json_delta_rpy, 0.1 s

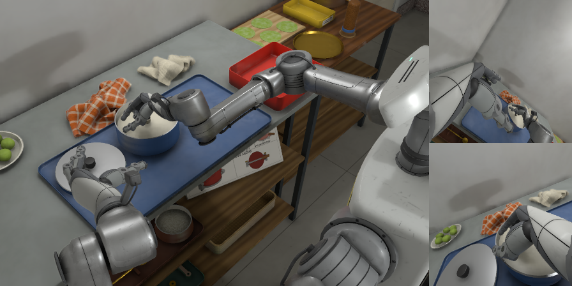R 780 30 100, 52 58 -62, 74 -67 0, 17, tips 15 27 134, 16 75 135, 7 47 79, -11 43 71. L 536 295 325, 39 -87 -30, -91 -41 2, 104, tips 9 10 133, 25 -112 135, 6 -113 135, -11 -113 131. Base. Camera 27 688 966, 41 -59 -70, -82 -57 1

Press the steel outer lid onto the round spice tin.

{"right": {"position": {"x": 3.4, "y": 21.7, "z": -0.2}, "rotation": {"roll": 0.2, "pitch": -0.3, "yaw": -0.4}}}
